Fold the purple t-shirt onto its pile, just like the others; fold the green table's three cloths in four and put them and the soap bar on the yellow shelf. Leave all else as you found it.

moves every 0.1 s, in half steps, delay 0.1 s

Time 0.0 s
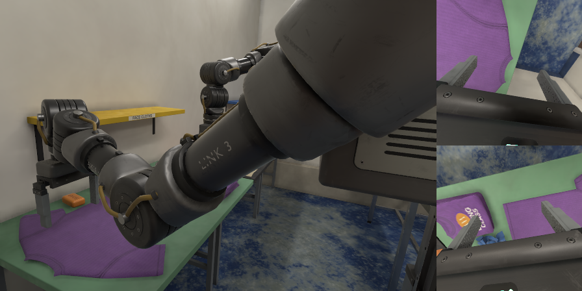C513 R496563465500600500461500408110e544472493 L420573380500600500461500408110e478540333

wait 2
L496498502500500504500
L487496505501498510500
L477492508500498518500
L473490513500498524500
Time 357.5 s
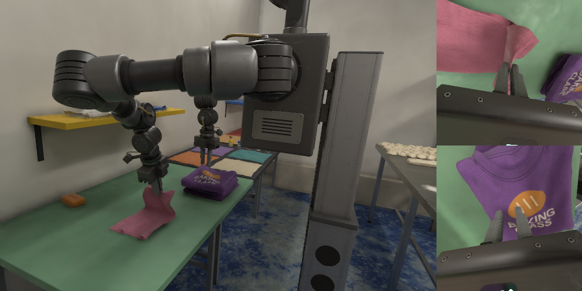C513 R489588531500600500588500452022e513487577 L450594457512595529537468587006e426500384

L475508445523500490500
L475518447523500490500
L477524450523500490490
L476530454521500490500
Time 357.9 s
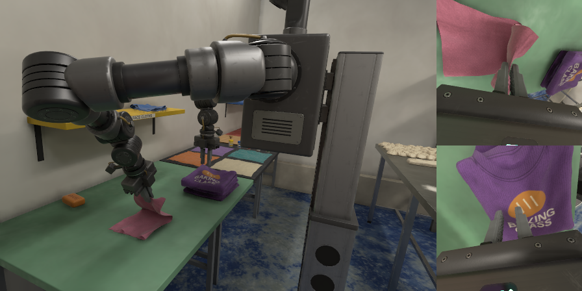C513 R489588530500600500588500452022e513487577 L445595446518588544534452581006e429505360

L476536455521500490500
L480544460519500492500
L483548464517500494500
L488542475513500495500
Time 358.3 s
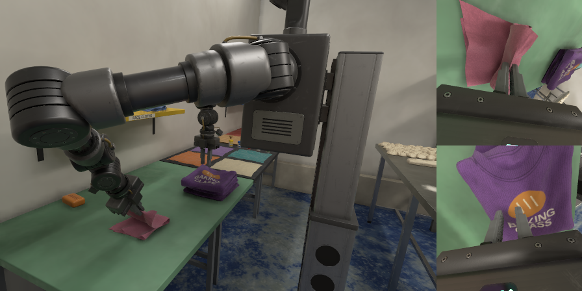C513 R489588531500600500588500452022e513487577 L441603436524579557531439573005e434512346

L493532485508500497500
L497516494
L500506498
hold
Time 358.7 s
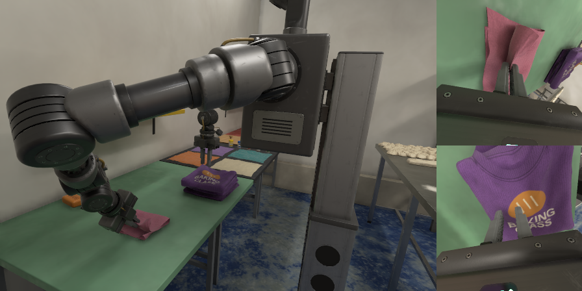C513 R489588531500600500588500452022e513487577 L439610433526574562529433568005e437517344

hold
hold
L500500500500500500519
hold
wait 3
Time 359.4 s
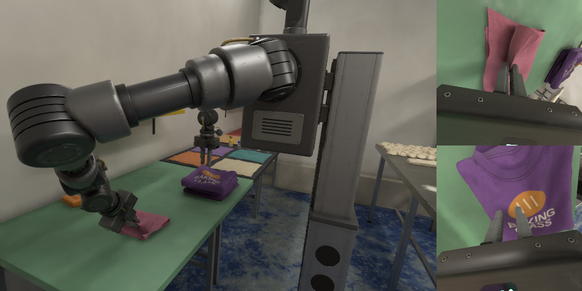C513 R489588531500600500588500452022e513487577 L439610433526575561529433569008e437517344

hold
hold
hold
hold
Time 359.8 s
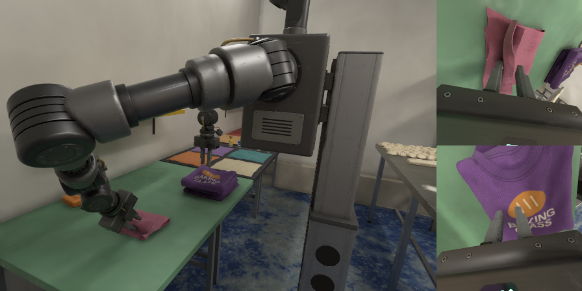C513 R489588531500600500588500452022e513487577 L439610433526574561529433569024e437517344

hold
L495492487496500504500
L490484477487500505500e495468491
L487476471479500508500e488456501
L488474475473500511500e483452512
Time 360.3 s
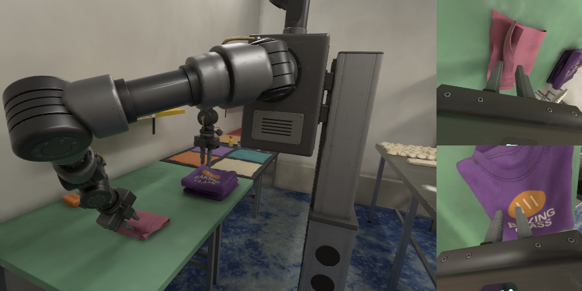C513 R489588531500600500588500452022e513487577 L438607429524578557530438572024e436514343

L490474477469500513500
L492474481466500515500
L493478485466500515500
L497484490467500513500
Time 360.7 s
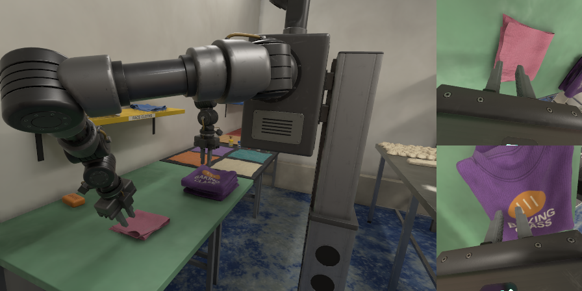C513 R489588531500600500588500452022e513487577 L435602425515591538535459584024e433505346

L498488496467500513500
L500490502467500513500
L501494506473500511500
L501498506479500508500
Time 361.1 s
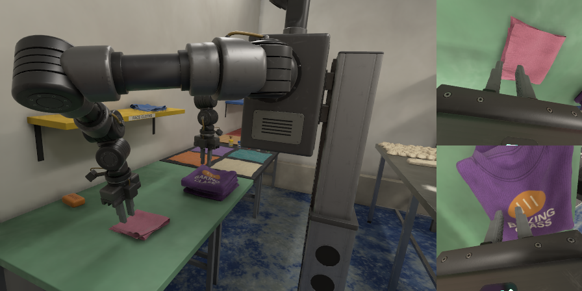C513 R489588531500600500588500452022e513487577 L435600424507598517538482591024e428498359

L502500502489500505500
hold
hold
hold
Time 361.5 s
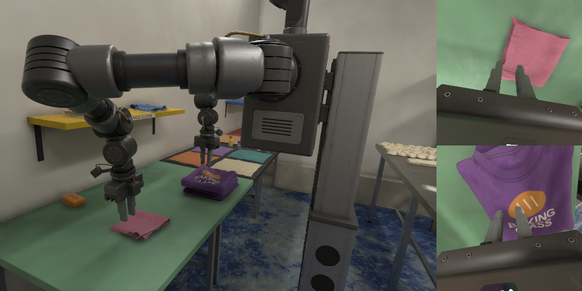C513 R489588531500600500588500452022e513487577 L435599425503599510538490592024e427497367

hold
hold
L502510502498500500528
L504520504
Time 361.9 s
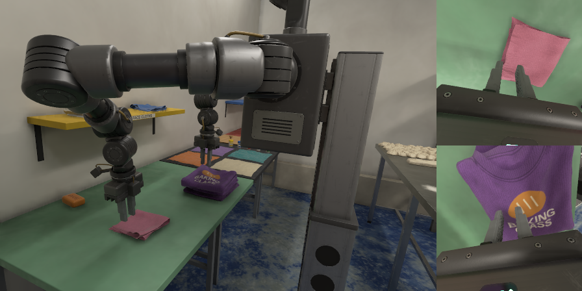C513 R489588531500600500588500452022e513487577 L435600425504599510538490592024e427497367

L503532506496500502500
L503538506
L505540509496500502500
L505540507496500502500e501524528
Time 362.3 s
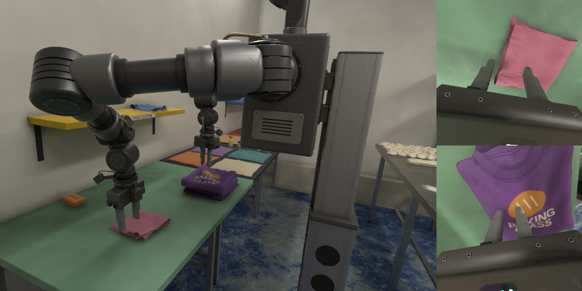C513 R489588531500600500588500452022e513487577 L436606426503600507538492592052e427501371

L503532506
L504524504498500502500
L502518504
L500514502
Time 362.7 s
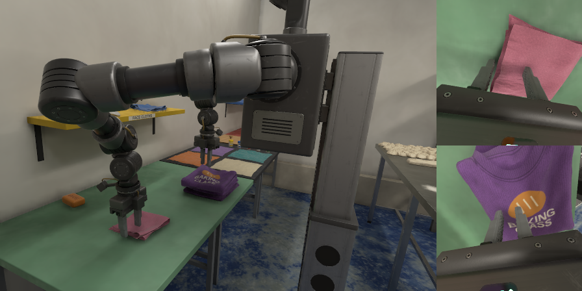C513 R489588531500600500588500452022e513487577 L437613427502600505539494592052e427506375

L500512498
L500508498
hold
hold
